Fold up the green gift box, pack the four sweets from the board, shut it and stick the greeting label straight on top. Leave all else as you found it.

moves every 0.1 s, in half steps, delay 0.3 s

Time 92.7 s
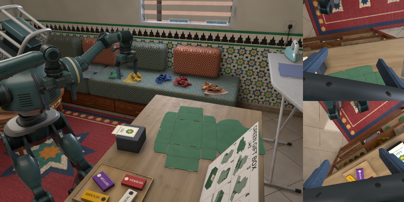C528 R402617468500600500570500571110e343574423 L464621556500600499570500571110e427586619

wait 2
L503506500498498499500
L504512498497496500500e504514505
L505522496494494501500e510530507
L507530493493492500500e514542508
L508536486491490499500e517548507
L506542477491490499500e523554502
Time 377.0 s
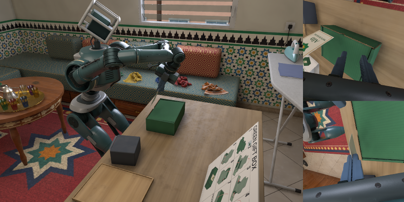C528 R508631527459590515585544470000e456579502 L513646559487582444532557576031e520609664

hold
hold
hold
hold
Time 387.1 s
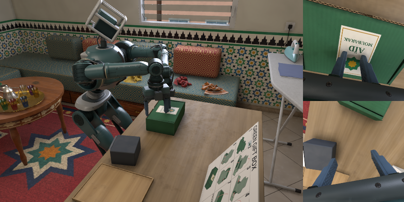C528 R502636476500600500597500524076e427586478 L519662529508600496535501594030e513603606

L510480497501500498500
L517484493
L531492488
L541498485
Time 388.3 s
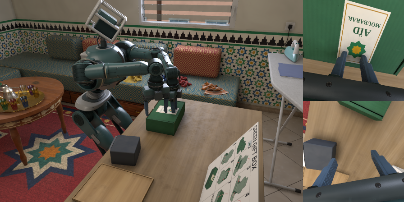C528 R502636476500600500597500524076e427586478 L528662526508600497535500594031e510606601

hold
L502490501
L502468501500500500540
L500450507497500500540e506466516
L498448520494500501540
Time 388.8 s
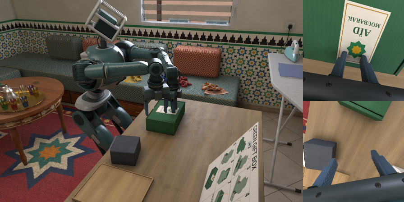C528 R502636476500600500597500524076e427586478 L528662526508600496535500594031e510606601

L498460538490502500540
L496470554483504500540
L492472576477504501540
L489468591472504502540
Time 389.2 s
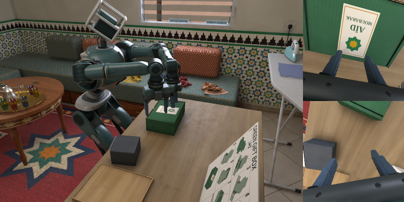C528 R502636475500600500597500524076e427586478 L528653528508599494536503593056e512601605

L488466602469506502532e548486660
L489464608466506503500
L489462608469506502500
L490466603469506502500
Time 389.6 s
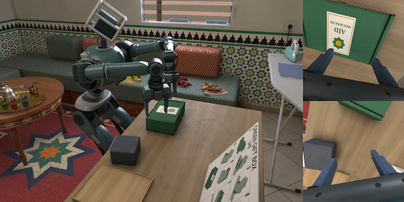C528 R502636475500600500597500524076e427586478 L526646545508597476538520590092e524596629

L491472585474504501500
L494480560482504502500
L497488532
hold
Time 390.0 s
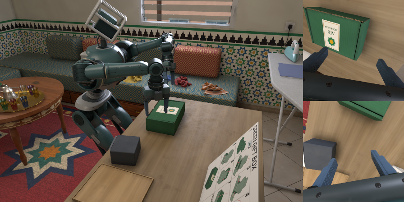C528 R502636475500600500597500524076e427586478 L524639567506588454542540582110e528597663

L499500502500500500500
hold
hold
R482506484500506500500 L512508521507498497500
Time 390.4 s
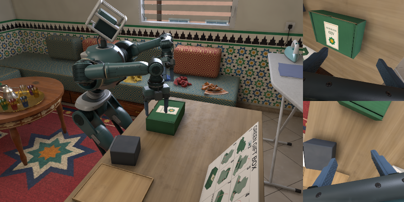C528 R502636475500600500597500524076e427586478 L524636573505585448543545578110e526600675

R460514464500512500500 L523514546513496492500e489492529
R436522442500522500500 L537520576519494487500
R423526430500528500500 L544524593523492482500
R414528421500530500500 L551528608527492480500
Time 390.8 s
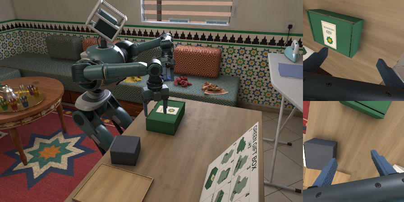C528 R500637473500600500598500522076e426586478 L525637576507587451543542580110e526600676

R411530419500530500500 L552528609530492479500
R409530417500532500500 L550526605528492481500e473502547
R411530419500532503500 L546524597526492481500e473502545
R413528422499530502500 L536518577521492485500
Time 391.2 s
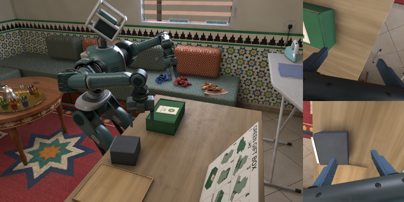C528 R486642461500600500600500505076e412593474 L533642593519591464543525587110e521600687

R419528427499528502500 L525514555514494491500
R436522442500522500500 L513506527508498496500
R458514460500516500500
R478506479
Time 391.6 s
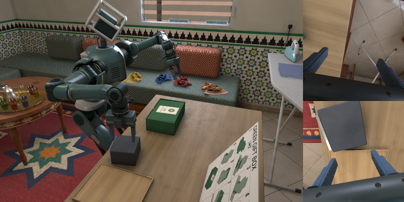C528 R465648442500600500598500480076e398603472 L543647614533593483539503592110e516602697

hold
R500500500
hold
hold
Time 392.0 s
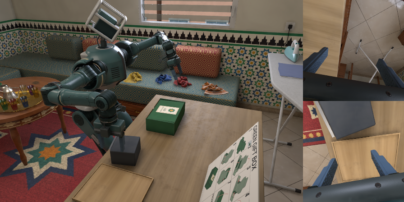C528 R457651434500600500596500470076e393607472 L545648616534593486539500592110e515602698

hold
R500526500
R500552500
R500572500
R500572500
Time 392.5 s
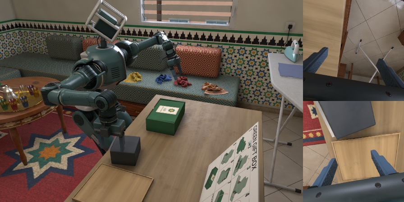C528 R457651434500600500596500471076e393607472 L545648616534593486538500592110e515602698

R500570500
R500560503e500518497
R505542514
R510524524
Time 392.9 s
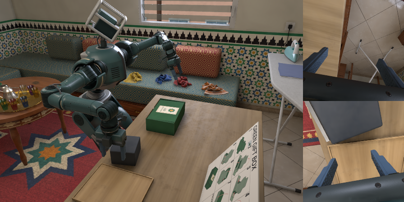C528 R457662435500600500596500471076e392610472 L545648616534593486538500592110e515602698

R514510539
R514504552
R517500559
R524498566
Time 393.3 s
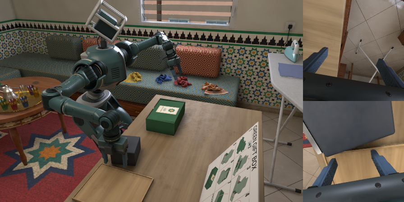C528 R458673437500600500596500471076e392613472 L545648616534593486539500592110e515602698

R531496574
R533498578
R527498571
R523496564
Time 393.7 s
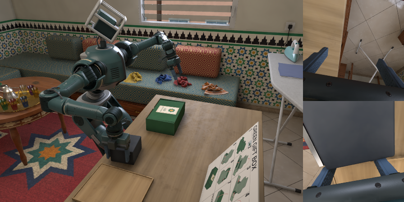C528 R459674446500600499596500471078e390614473 L544647615535593486539500592110e515602698

R514476542
R508450520
R503418500
R498400489
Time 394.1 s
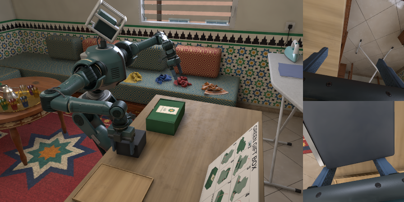C528 R464674458500600499595499469077e390613472 L544647615535593486539500592110e515602698

R496412485
R495436486
R496466492
hold
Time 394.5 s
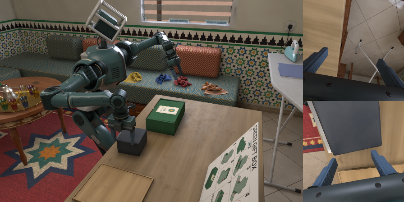C528 R465660459500600500596500470076e391612473 L545648616534593486538500592110e515602698

hold
hold
hold
hold
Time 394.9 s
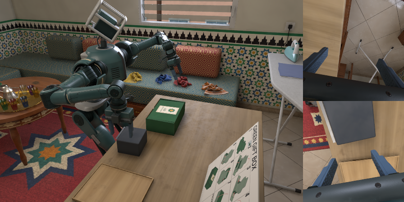C528 R464651457500600500596500471076e392611472 L545648616534593486538500592110e515602698

hold
hold
hold
hold
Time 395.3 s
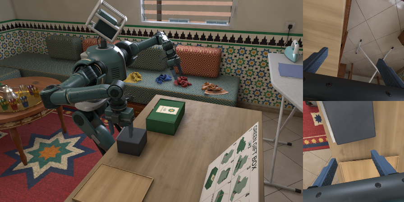C528 R464651457500600500596500471076e392610472 L545648616534593486538500592110e515602698

hold
hold
hold
hold
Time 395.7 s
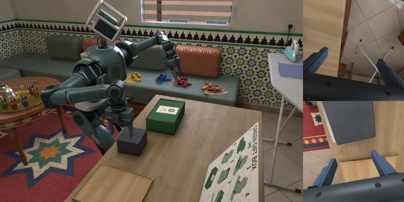C528 R464651457500600500596500471076e392610472 L545648616534593486538500592110e515602698

done
